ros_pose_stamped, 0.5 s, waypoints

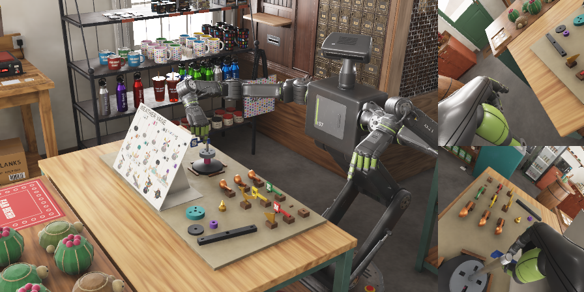R 530 -268 165, -2 6 -100, 15 99 6, 0, tips 15 37 124, 17 55 125, 7 45 63, -10 43 56, -22 42 51. L 372 414 273, 0 0 -100, -100 0 0, 72, tips 15 12 123, 15 -106 124, 6 -43 74, -10 -40 66, -22 -39 60. Base. Camera 1507 1309 1008, -50 -75 -42, -83 56 0
right_pose: {position: {x: 0.5302, y: -0.2676, z: 0.1647}, orientation: {x: -0.077, y: -0.996, z: -0.032, w: 0.012}}
right_gripper: {position: 0.0000}
right_thumb: {thumb_x: 0.0153, thumb_y: 0.0374, thumb_z: 0.1238}
right_index: {index_x: 0.0166, index_y: 0.0555, index_z: 0.1250}
right_middle: {middle_x: 0.0067, middle_y: 0.0450, middle_z: 0.0628}
right_ring: {ring_x: -0.0099, ring_y: 0.0433, ring_z: 0.0557}
right_little: {little_x: -0.0219, little_y: 0.0420, little_z: 0.0512}
left_pose: {position: {x: 0.3717, y: 0.4142, z: 0.2730}, orientation: {x: 0.707, y: -0.707, z: 0.000, w: 0.001}}
left_gripper: {position: 0.0718}
left_thumb: {thumb_x: 0.0151, thumb_y: 0.0123, thumb_z: 0.1230}
left_index: {index_x: 0.0154, index_y: -0.1055, index_z: 0.1238}
left_middle: {middle_x: 0.0062, middle_y: -0.0434, middle_z: 0.0743}
left_ring: {ring_x: -0.0098, ring_y: -0.0404, ring_z: 0.0663}
left_little: {little_x: -0.0215, little_y: -0.0386, little_z: 0.0599}
base: {forward: 0.0000, left: 0.0000, turn_left: 0.000}

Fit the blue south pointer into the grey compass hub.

right_pose: {position: {x: 0.5352, y: -0.2992, z: 0.1248}, orientation: {x: -0.023, y: -0.999, z: -0.028, w: 0.011}}
right_gripper: {position: 0.0004}
right_thumb: {thumb_x: 0.0162, thumb_y: 0.0476, thumb_z: 0.1204}
right_index: {index_x: 0.0177, index_y: 0.0448, index_z: 0.1212}
right_middle: {middle_x: 0.0066, middle_y: 0.0450, middle_z: 0.0627}
right_ring: {ring_x: -0.0100, ring_y: 0.0436, ring_z: 0.0555}
right_little: {little_x: -0.0213, little_y: 0.0412, little_z: 0.0508}
left_pose: {position: {x: 0.3718, y: 0.4142, z: 0.2730}, orientation: {x: 0.707, y: -0.707, z: 0.000, w: 0.001}}
left_gripper: {position: 0.0716}
left_thumb: {thumb_x: 0.0150, thumb_y: 0.0119, thumb_z: 0.1231}
left_index: {index_x: 0.0155, index_y: -0.1056, index_z: 0.1241}
left_middle: {middle_x: 0.0060, middle_y: -0.0432, middle_z: 0.0750}
left_ring: {ring_x: -0.0098, ring_y: -0.0405, ring_z: 0.0661}
left_little: {little_x: -0.0213, little_y: -0.0386, little_z: 0.0599}
base: {forward: 0.0000, left: -0.0002, turn_left: 0.000}
